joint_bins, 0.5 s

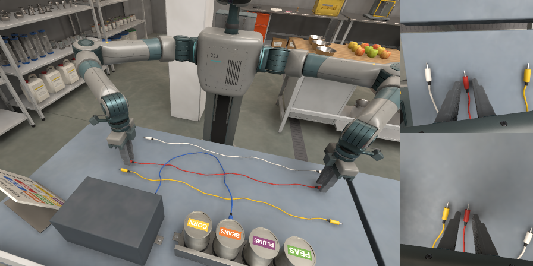R joints 97 49 -104 102 93 -80 136, 607 -296 23, -1 0 -100, -99 -11 1, 26. L joints 111 69 -122 108 -87 77 -47, 526 464 22, -1 1 -100, 99 11 0, 26. Torso joints 597. Base. Camera 1096 87 649, -75 -15 -64, -23 97 5

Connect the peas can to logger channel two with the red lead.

126 128 128 129 125 130 129 1 126 128 128 127 127 126 126 1 128 128 128 128
